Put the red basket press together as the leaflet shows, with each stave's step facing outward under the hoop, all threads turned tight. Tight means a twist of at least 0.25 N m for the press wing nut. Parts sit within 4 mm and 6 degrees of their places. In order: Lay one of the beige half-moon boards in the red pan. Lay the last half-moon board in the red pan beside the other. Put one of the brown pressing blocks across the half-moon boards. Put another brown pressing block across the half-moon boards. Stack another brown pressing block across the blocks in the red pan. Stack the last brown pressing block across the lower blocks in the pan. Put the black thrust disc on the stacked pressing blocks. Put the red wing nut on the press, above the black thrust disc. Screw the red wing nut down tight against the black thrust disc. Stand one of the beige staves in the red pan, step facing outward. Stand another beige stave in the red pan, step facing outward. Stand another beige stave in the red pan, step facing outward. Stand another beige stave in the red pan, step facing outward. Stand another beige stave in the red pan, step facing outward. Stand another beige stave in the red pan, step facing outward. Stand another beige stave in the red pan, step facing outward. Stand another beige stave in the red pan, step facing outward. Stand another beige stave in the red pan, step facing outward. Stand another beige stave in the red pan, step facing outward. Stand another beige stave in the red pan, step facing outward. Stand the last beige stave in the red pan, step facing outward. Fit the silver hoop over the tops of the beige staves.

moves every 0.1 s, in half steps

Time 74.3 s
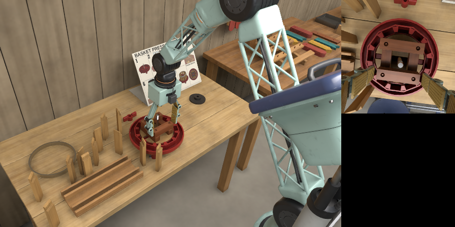C540 R506741512500600500576500565128e556568451

R502460504500500500460
R506428513500500500460
R512410526500500500460
R523416547500500500460
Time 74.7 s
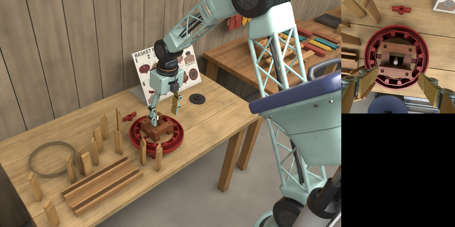C540 R508726515500600501576500565104e562564446

R536442565498500499460
R546480590498500499460
R552506603498500499469
R557530611
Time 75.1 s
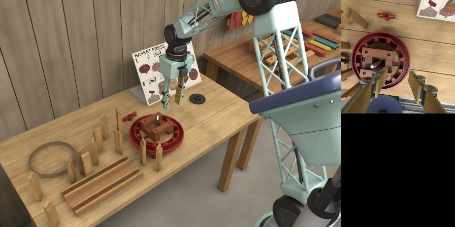C540 R517722534499600499576501566056e567565453

R557542611
R556548610
R555550607
R557550608
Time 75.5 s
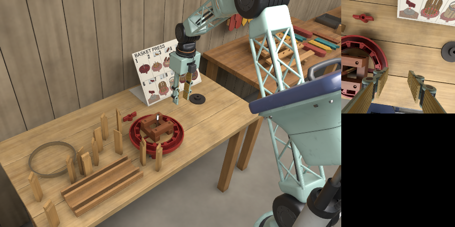C540 R529732556499600497576502565055e570575471

R557548608
R557550608
R555550607
R557550608
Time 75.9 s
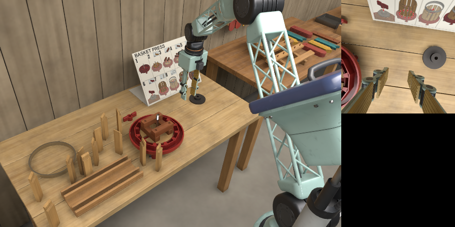C540 R540741578500600497576502565055e574587487

R557550608
R557550608
R554552604
R548554591
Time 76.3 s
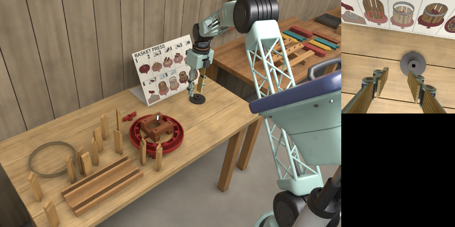C540 R551751599500600497576502565055e578602503

R539552575
R523542551
R513530529
R506516513
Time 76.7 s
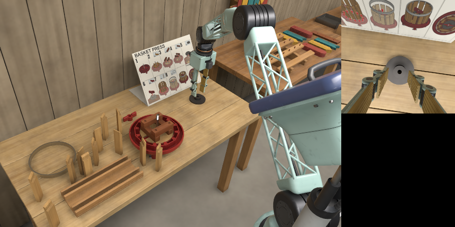C540 R556758608500600498576502565055e581612512

hold
hold
hold
R500518500
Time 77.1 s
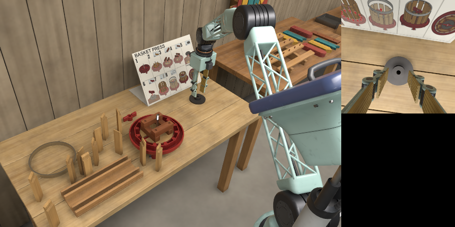C540 R556759609500600500576500565055e581612512

R500534500
R500542500
R500534500502502501500
R500520500
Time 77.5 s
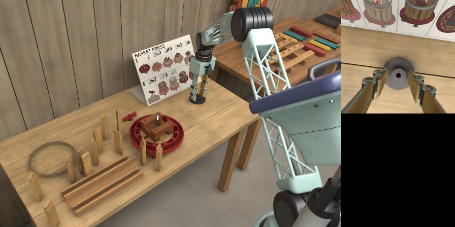C540 R556766609500600500576500565055e581616514

hold
R500498500500500500500
R500498500500500500460
R500500500500500500460
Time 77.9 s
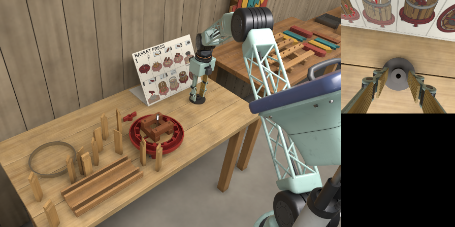C540 R556767609500600500576500565055e581616514

R501500498500500500460
R500500500500500500460
R500500500500500500461
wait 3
R498482499
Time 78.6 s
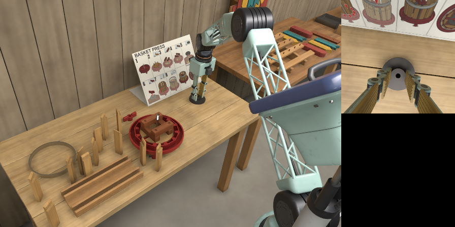C540 R556767609500600500576500565039e581616514

R497464493
R487442478
R474432461
R459432436
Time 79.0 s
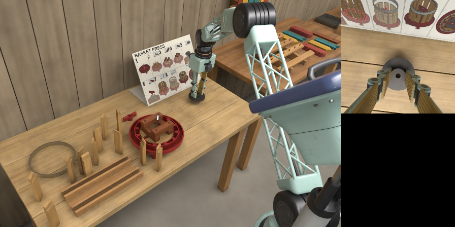C540 R554758604499600501576500565039e580608508

R446438414
R439446403
R437444402
R438444400
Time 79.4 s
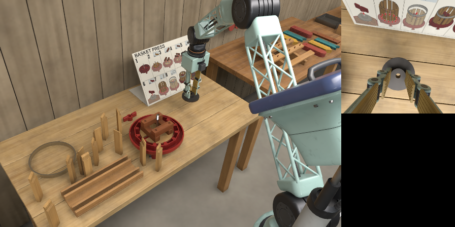C540 R542746586500600502576499565039e574592493

R438444400
R439444403
R439444403
R437446402
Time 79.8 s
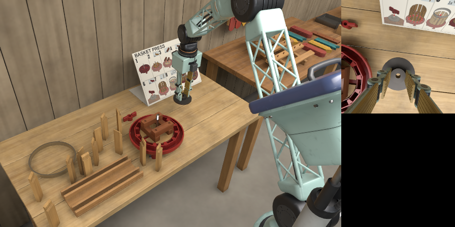C540 R531736568500600502576499565039e569580478

R437446402
R437446402
R437444402
R437444402
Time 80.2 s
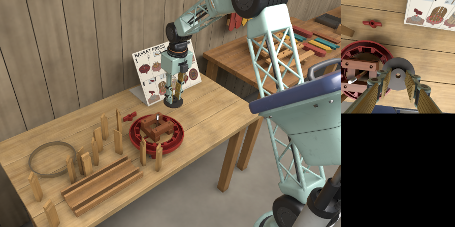C540 R516724545500600502576499565039e566570462

R439446403
R442454410
R447462417
R456482434
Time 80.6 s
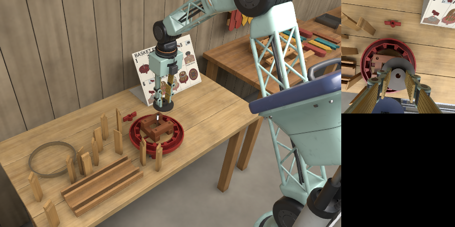C540 R505715526500600502576499565039e563563447

R468502453
R482518475
R491522488
R498516496
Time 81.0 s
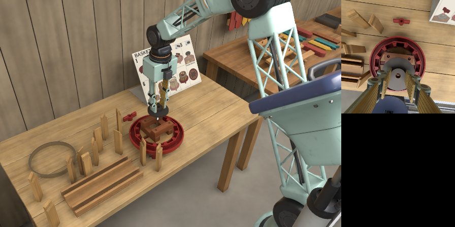C540 R500718519500600501576500565039e561563445

hold
hold
hold
R497508501
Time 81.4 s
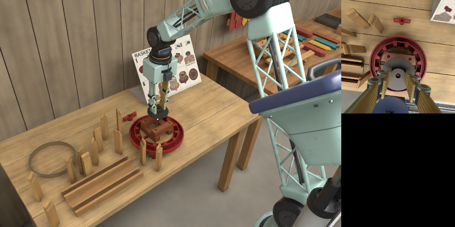C540 R500719519500600500576500565039e561564446

R496520502
R496526502
R500526500
R501536498
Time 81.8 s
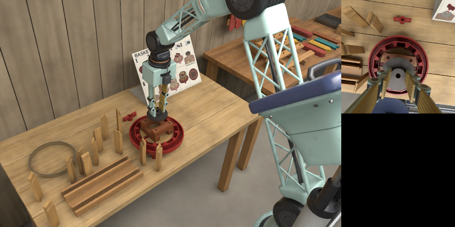C540 R499724519500600500576500565039e558566448

R500550500
R500548500
R500534500
R500514500
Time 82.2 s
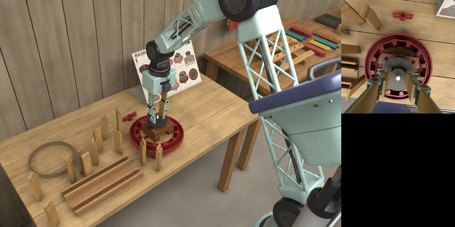C540 R500734519500600500576500565039e555569452

hold
R500498500
hold
R500500500500500500517
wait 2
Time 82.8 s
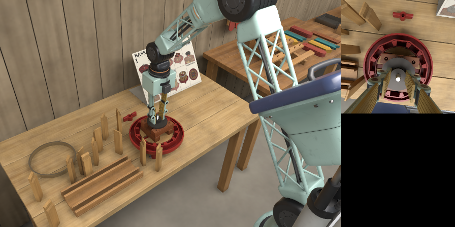C540 R499734519500600500576500565040e555569452

hold
hold
hold
R500498500
R499482502
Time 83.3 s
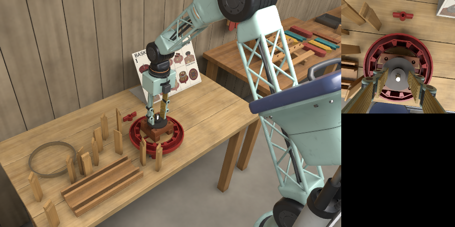C540 R499734519500600500576500565056e555569452

R496464502500496500500
R489454510500486500500
R481460521498474499492
R461478542498452499500
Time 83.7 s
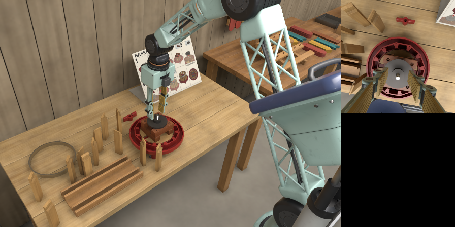C540 R497726521500600500570500572056e556568450

R445498561500430500500
R435522571500418500500
R434536572500414500500
R431552573502414501500
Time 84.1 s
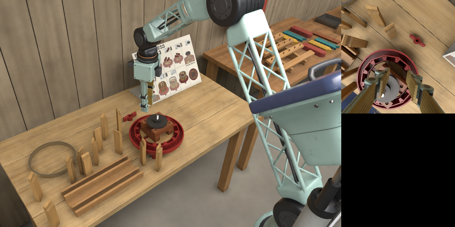C540 R485728535501600499522501597048e548578461

R430566575503414502500
R430578575502414504500
R433582574502414504500
R440576565504424505500
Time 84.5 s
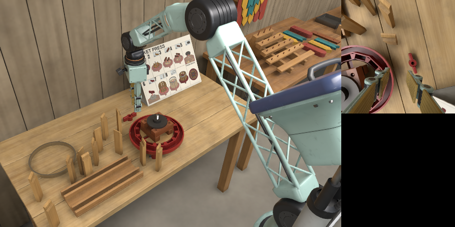C540 R471742549502600498462503592048e535596474

R451572550504440505500
R468560534504460505500
R483546520505476503500
R492526509505490503500
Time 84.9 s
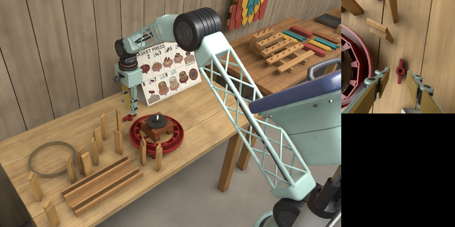C540 R464754557501600498434502575048e528609482

R496512502
hold
hold
hold
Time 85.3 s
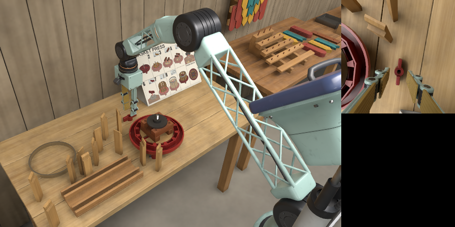C540 R464756558500600500434500575048e528609482

R499512502500494500500
R498526503500488500500
R498544503500488500500
R499552502500492500500
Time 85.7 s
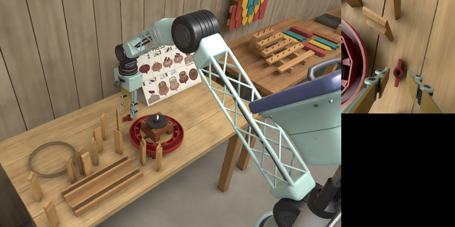C540 R463761558500600500429500571048e527612483

R499546502
R499532502502498501500
hold
hold
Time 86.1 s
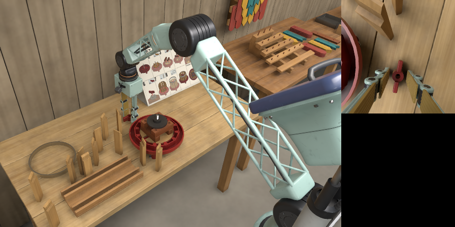C540 R463768558500600500428500569048e526615485

hold
R500500500500500500460
R500502500500500500460
R500502500500500500460
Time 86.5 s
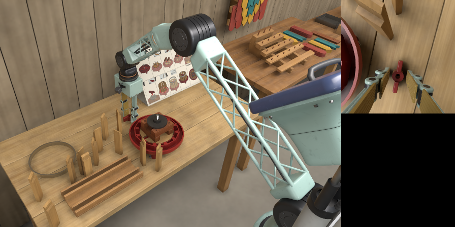C540 R463768558500600500428500569042e526615485

R500500500500500500460
R500500500500500500470
hold
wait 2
R501480498
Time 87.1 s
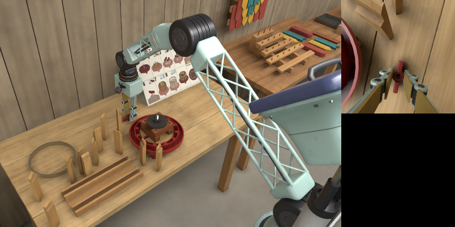C540 R463768558500600500428500569029e526615485

R504454493
R517420480
R533402464
R551394446
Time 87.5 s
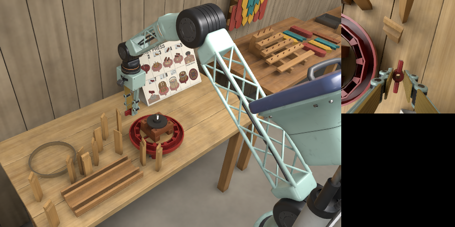C540 R468751553499600502428498569029e531604479

R562400435
R568408429
R572410426495500497500
R574412423
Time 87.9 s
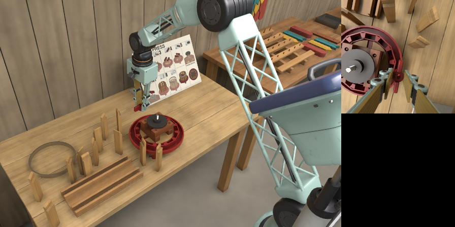C540 R482732538498600502428497569029e544582464

R571414424
R569422427
R563432433
R553460446
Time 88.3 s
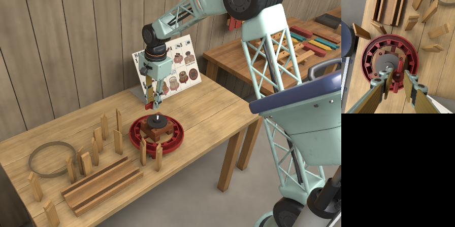C540 R495717524498600502428497569029e557567449

R539486458
R523512477
R512522488
R504520498
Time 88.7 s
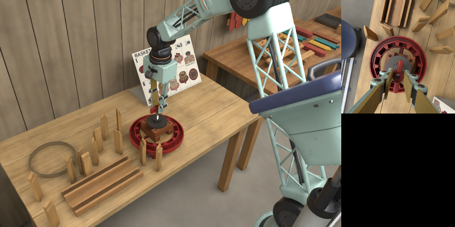C540 R500719519500600500428500569029e561564446

hold
hold
hold
R498510499
R497522501
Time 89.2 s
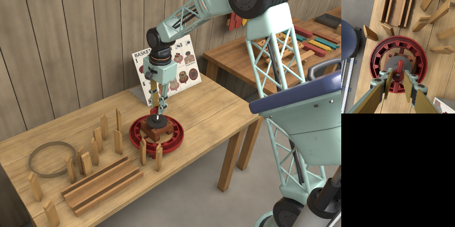C540 R500720519500600500428500569029e560564447

R497526501
R500522500
R500518500
R500516500
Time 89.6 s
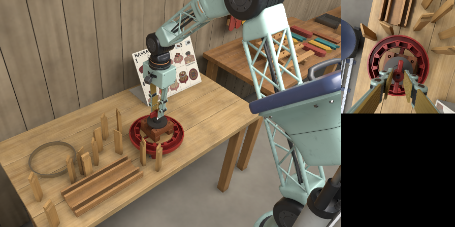C540 R500726519500600500428500569029e558566449

R500510500
hold
hold
R500500500500514500500
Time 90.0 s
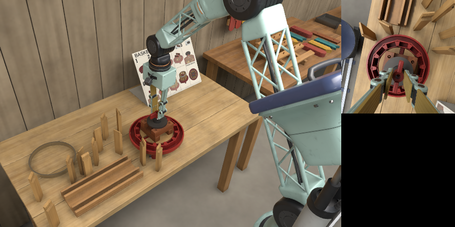C540 R500727519500600500428500569029e558567449

R500500500500534500500
R500500500500556500500
R499500502500574500500
R499500502500582500500
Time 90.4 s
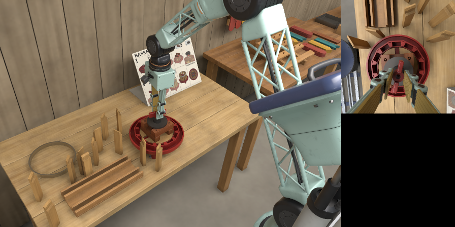C540 R500727519500600500457500590029e558567449

R499502502500586500500
R499502502500586500500
R497502501500586500500
R497502501500586500500
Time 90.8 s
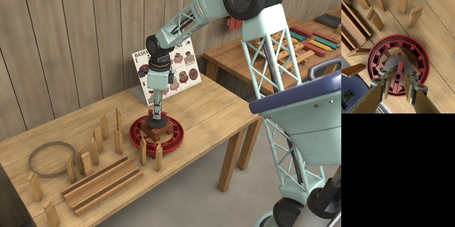C540 R500727519500600500510500599029e557567449

R497502501500586500500
R499502502499586502500
R499502502499586502500
R499502502500586500500
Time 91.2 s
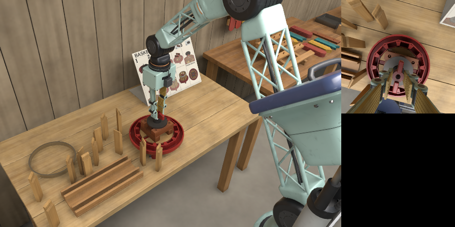C540 R500727519500600500572500569029e557567450

R497502501500586500500
R497502501500586500500
R497502501500586500500
R497502501500586500500
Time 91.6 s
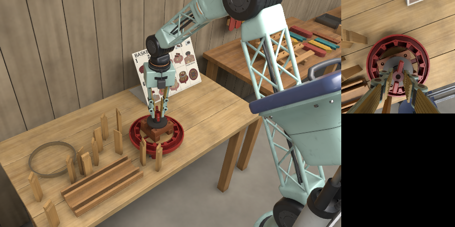C540 R500727519500600500599500514029e557567450

R498502503500588500500
R498502503500588500500
R498502503500586500500
R496502502502586501500
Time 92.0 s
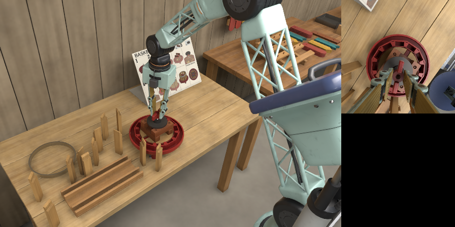C540 R500727519500600499588500453029e557567450

R496502502500584500500
R498500503500580500500
R498500503500572500500
R498500503502554501500
